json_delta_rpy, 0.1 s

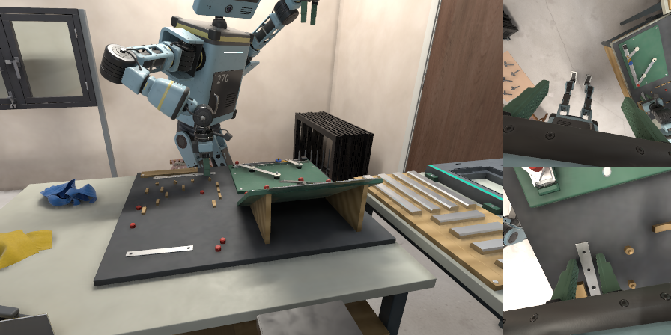R 282 -454 29, 0 0 -100, 64 -77 0, 29. L 483 16 556, 0 0 -100, 0 -100 0, 110. Base. Camera 900 -1250 445, -44 82 -38, 88 47 0

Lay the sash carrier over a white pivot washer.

{"right": {"grip": 0.27}}
